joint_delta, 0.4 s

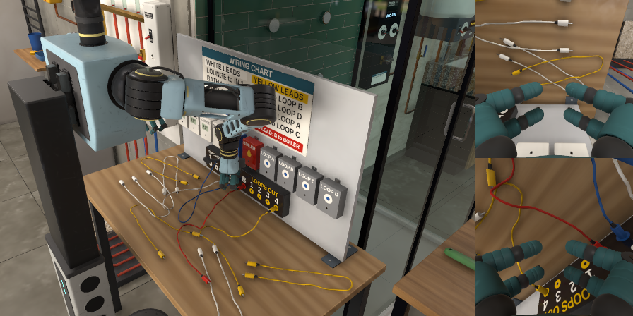R joints 80 22 -123 91 75 -55 36, 420 -89 126, 3 -3 -100, 74 67 1, 24, tips 19 -20 109, 19 20 109, -19 20 109, -19 -20 109. L joints 30 81 -60 121 66 -68 -48, 353 338 203, 3 0 -100, 0 100 0, 24, tips 19 20 109, 19 -20 109, -19 -20 109, -19 20 109. Torso joints 923. Base. Camera -283 -987 884, 55 68 -49, 78 -63 1

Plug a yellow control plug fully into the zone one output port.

R500603517572475480846501t500500500i500501500m500500500r500500500 L500500500500500500500501t500501500i500499500m500500500r500501500 B500500500
